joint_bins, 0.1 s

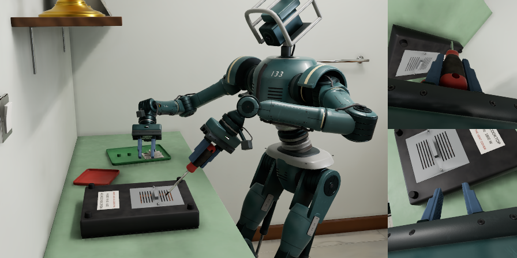R joints 43 48 -43 97 -98 64 -30, 535 -180 157, 33 58 -74, 87 -49 0, 36. L joints 75 62 -69 104 -103 58 130, 567 250 263, 58 -33 -74, 80 8 59, 31. Torso joints 414. Base. Camera 1179 1267 659, -49 -83 -25, -86 51 -1

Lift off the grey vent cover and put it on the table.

128 128 128 128 128 128 128 83 126 131 128 128 130 124 124 1 128 128 128 128
